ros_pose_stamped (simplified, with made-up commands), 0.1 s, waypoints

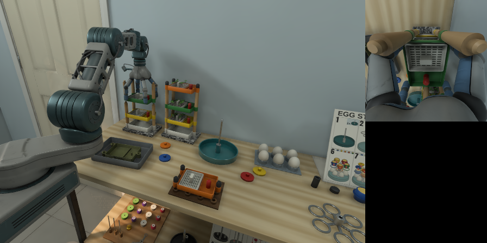R 667 -16 205, 0 -1 -100, 72 -70 0, 141, tips 0 -79 159, 81 0 158, 0 81 159, -80 0 159. Base. Camera -196 -565 529, 85 30 -42, 35 -93 4
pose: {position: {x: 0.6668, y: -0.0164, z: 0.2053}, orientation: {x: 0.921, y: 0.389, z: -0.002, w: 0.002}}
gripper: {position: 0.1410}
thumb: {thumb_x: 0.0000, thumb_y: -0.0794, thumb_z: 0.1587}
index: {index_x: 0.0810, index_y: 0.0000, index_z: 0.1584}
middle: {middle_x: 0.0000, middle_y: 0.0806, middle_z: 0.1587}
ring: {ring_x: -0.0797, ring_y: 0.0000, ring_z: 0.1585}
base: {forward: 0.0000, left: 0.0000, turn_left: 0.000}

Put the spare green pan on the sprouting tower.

pose: {position: {x: 0.6663, y: -0.0164, z: 0.2014}, orientation: {x: 0.920, y: 0.392, z: 0.001, w: 0.002}}
gripper: {position: 0.1267}
thumb: {thumb_x: 0.0010, thumb_y: -0.0664, thumb_z: 0.1607}
index: {index_x: 0.0531, index_y: 0.0030, index_z: 0.1604}
middle: {middle_x: 0.0020, middle_y: 0.0557, middle_z: 0.1617}
ring: {ring_x: -0.0547, ring_y: 0.0020, ring_z: 0.1605}
base: {forward: 0.0001, left: 0.0000, turn_left: 0.001}
